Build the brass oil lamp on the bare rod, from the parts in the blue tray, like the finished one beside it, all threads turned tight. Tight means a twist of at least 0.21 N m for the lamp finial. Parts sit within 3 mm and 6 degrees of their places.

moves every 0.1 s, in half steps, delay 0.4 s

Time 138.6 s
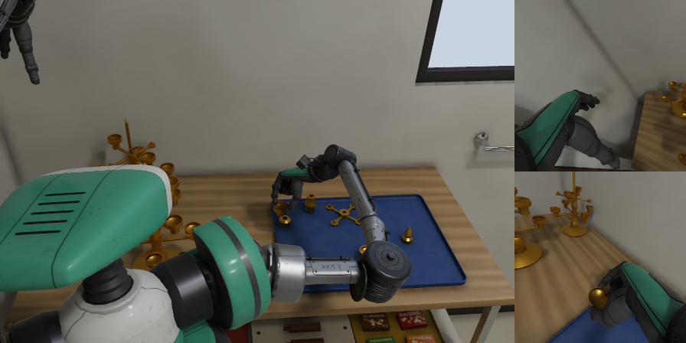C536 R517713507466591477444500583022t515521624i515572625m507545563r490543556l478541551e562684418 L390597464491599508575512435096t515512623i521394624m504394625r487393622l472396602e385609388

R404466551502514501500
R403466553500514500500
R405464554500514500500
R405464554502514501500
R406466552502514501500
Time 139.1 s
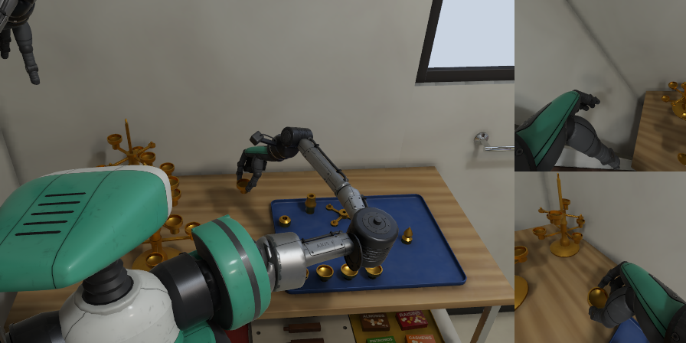C536 R493705521464591481455500589022t515521624i515572625m507545563r490543556l478541551e558676435 L390597464491599508575512435096t515512623i521394624m504394625r487393622l472396602e385609388

R406466552502514501500
R405466554502516501500e433462565
R405464554502516501500e424458561
R405464554502514499500e417458555
R406466552501514498500e408464550
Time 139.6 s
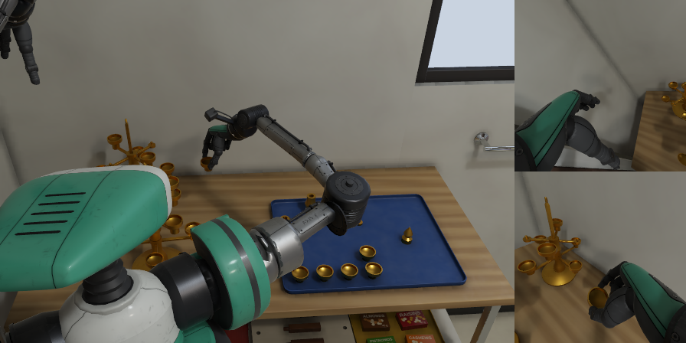C536 R468696536462591486466500594022t515521624i515572625m507545563r490543556l478541551e546667454 L390597464491599508575512435096t515512623i521394624m504394625r487393622l472396602e385609388

R408468552500514500500e403468545
R413472549502514501500e404472535
R432488540502512499500e421482525
R456500526502508499500e446492515
R482506514
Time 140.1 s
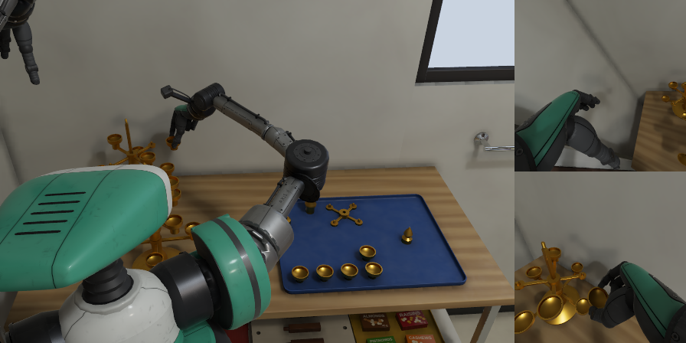C536 R443687550460591491477500597022t515521624i515572625m507545563r490543556l478541551e526657469 L390597464491599508575512435096t515512623i521394624m504394625r487393622l472396602e384609388

hold
hold
hold
hold
hold
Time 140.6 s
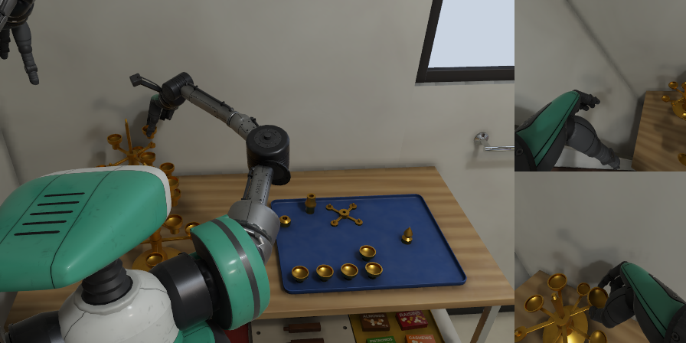C536 R427685558460592494485500599022t515521624i515572625m507545563r490543556l478541551e508653475 L389597464491599508575512435096t515512623i521394624m504394625r487393622l472396602e385610388

R499510502
R499520502498500501500
R499524502
R500520500
R500518500
R501516498t501515497i502486497
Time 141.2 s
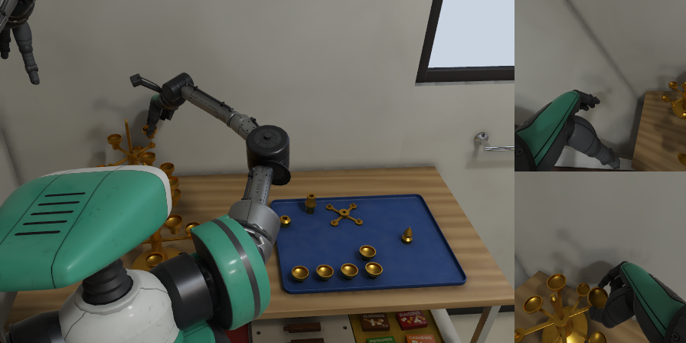C536 R427685559460592495486499599022t515521624i515572625m507545563r490543556l478541551e508653475 L390597464491599508575512435096t515512623i521394624m504394625r487393622l472396602e385610388

R501510498t500505499i500495499
Rt500499500i500501500
Rt500499500i500501500
Rt500498500i500501500
Rt500498500i500502500
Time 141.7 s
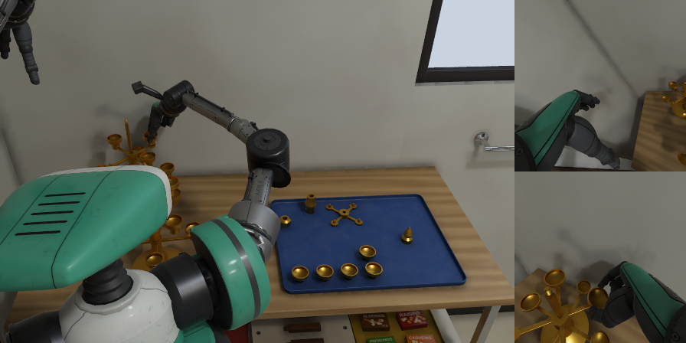C536 R427691559460591494486500599023t515521624i515572625m507545563r490543556l478541551e508656476 L390597464491599508575512435096t515512623i521394624m504394625r487393622l472396602e385610388

Rt500495500i500505500m500499502r500499501l500499501
Rt500493500i500508500m500499506r500500503l501498503
Ri500506500m500498507r500499504l501498505
Rm500499507r500497505l500499503
Rm500500505r500498505l500500502
Rm500501504r500499505l500500502
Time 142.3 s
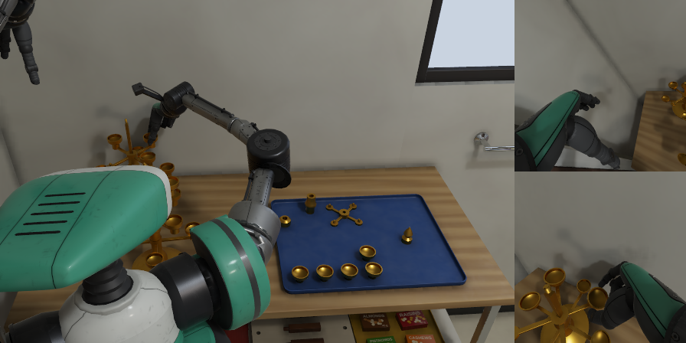C536 R427691559460591494486500599029t514517624i515576625m507545563r490543556l478541551e508656476 L390597464491599508575512435096t515512623i521394624m504394625r487393622l472396602e385610388

hold
Rr500500502l500500502
Rr500500501
Rl501500502
hold
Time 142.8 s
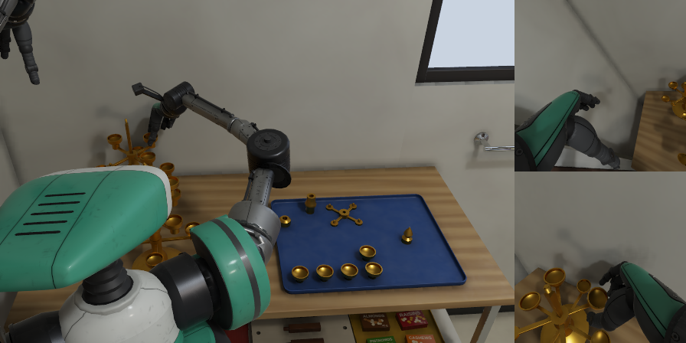C536 R427691559460591494486500599037t514511624i515582625m507544573r490540564l478539557e508656476 L390597464491599508575512435096t515512623i521394624m504394625r487393622l472396602e385610388

R504500499
R522494502
R546490500501498498500
R573492490501492496500
R591498476501486496500
R601508462502482494500e588512465
R599516454502478492500
R596520449502476492500
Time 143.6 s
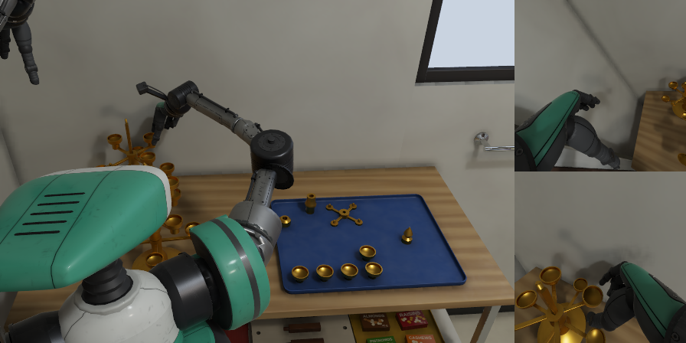C536 R430691559460591494486500599037t515511624i515582625m507544574r490540566l479539559e512656475 L389597464491599508575512435096t515512623i521394624m504394625r487393622l472396602e385610388

R594522448502476492500
R595524446502476492500
R597524447502476492500
R597522447502476492500
R597522447502476492500
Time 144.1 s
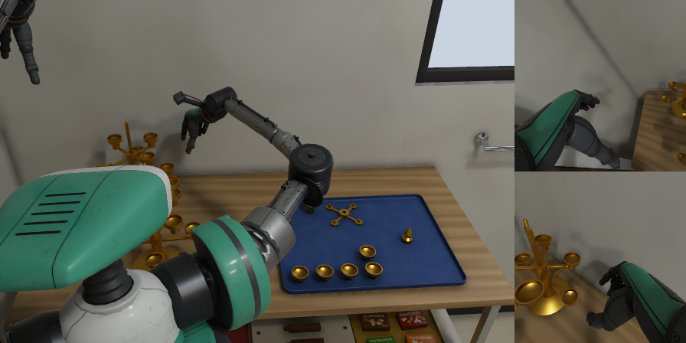C536 R456694549466594490469499595037t515511624i515582625m507544574r490540566l479539559e533661466 L390597464491599508575512435096t515512623i521394624m504394625r487393622l472396602e385609388

R597522447502476492500
R597524447502476492500
R597524447504474493500e535530439
R597522447504474493500e528532439
R597522447504476493500e526532441
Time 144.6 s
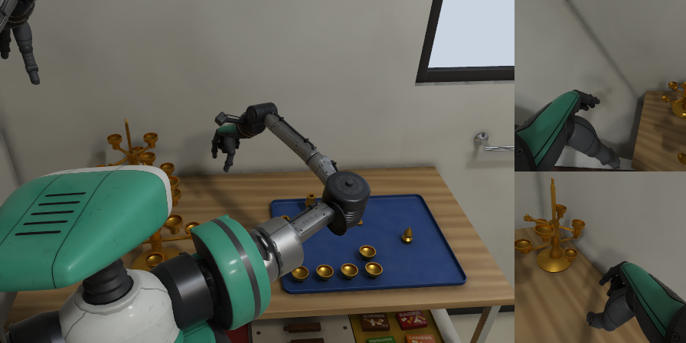C536 R481700535475596487450499587037t515511624i515582625m507544574r490540566l479539559e549668451 L390597464491599508575512435096t515512623i521394624m504394625r487393622l472396602e385609388

R597522447504476493500e522526442
R597526445504476493500e517528442
R597522447505476495500
R596522449505476495500
R597524447506476493500
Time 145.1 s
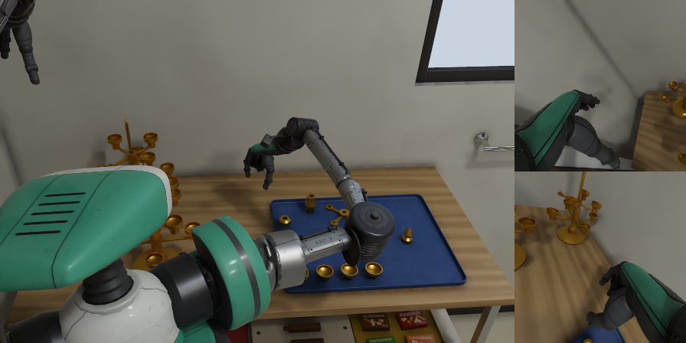C536 R506706522484598487433499574037t515511624i515582625m507544574r490540566l479539559e558676434 L390597464491599508575512435096t515512623i521394624m504394625r487393622l472396602e385609388

R597522447506476493500
R597522447505476495500e503516464
R597522447505476495500e500520467
R597522447507478496500
R597522447507478496500
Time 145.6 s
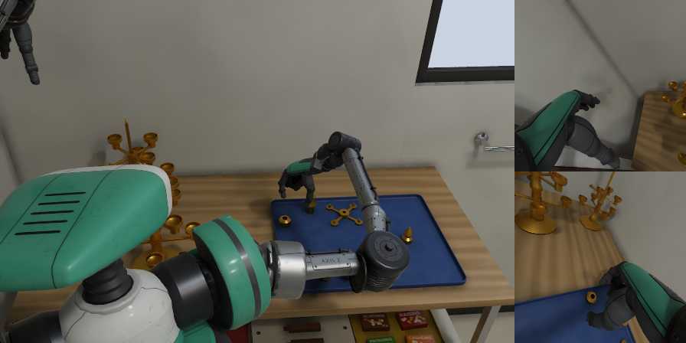C536 R531713507491599490419499558037t515511624i515582625m507544574r490540566l479539559e562682420 L390597464491599508575512435096t515512623i521394624m504394625r487393622l472396602e384609388

R597522447505476495500
R594524448505476495500
R587526452505478497500
R565528465505484497500
R540528480502490499500
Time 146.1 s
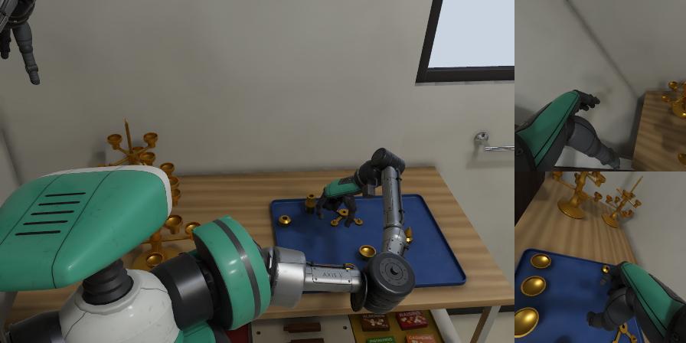C536 R556719493496600496409498540037t515511624i515582625m507544574r490540566l479539559e562686410 L390597464491599508575512435096t515512623i521394624m504394625r487393622l472396602e385610388

R519518491501496498500
R507506498501498498500
hold
hold
hold
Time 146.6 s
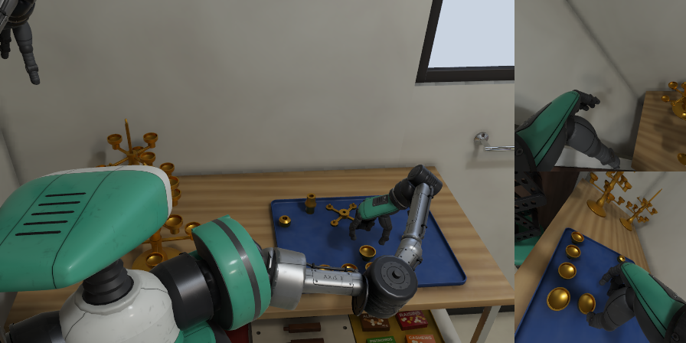C536 R575726483498600501403498525037t515511624i515582625m507544574r490540566l479539559e563685408 L390597464491599508575512435096t515512623i521394624m504394625r487393622l472396602e385610388

hold
R498516499
R498534499t500503500i500497500
R498542499t500509500i500492500
R500538500t500512500i500488500
R501524498t500501500i500498500
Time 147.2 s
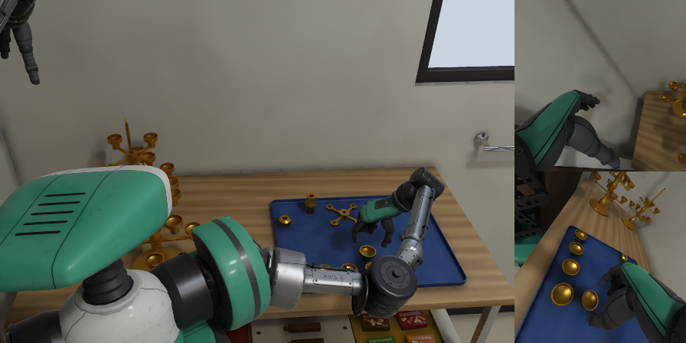C536 R576727483499600501403499524037t515511624i515582625m507544574r490540566l479539559e563685408 L390597464491599508575512435096t515512623i521394624m504394625r487393622l472396602e385610388

Rt501507499i501493499m500500499r500500499l500500499e498512501
Rt502514497i502486497m500500497r500500497l500500497
Rt502520495i502480495
Rt501519496m500500497r500500497l501500497
Rt501519496i502480495m500500497r500500497
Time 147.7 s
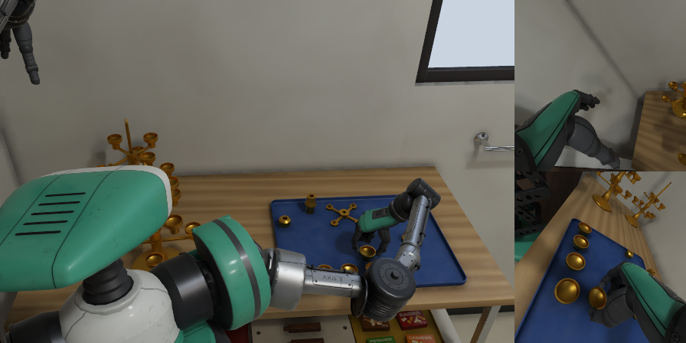C536 R576735483499600501403499524025t514519624i515574626m507544574r490540566l479539559e562687408 L390597464491599508575512435096t515512623i521394624m504394625r487393622l472396602e385610388

Rm500500497l501501498
Rm500500497r500500497l500500498
Rm500500497l500500498
Rm500500497r500501497l500500498
hold
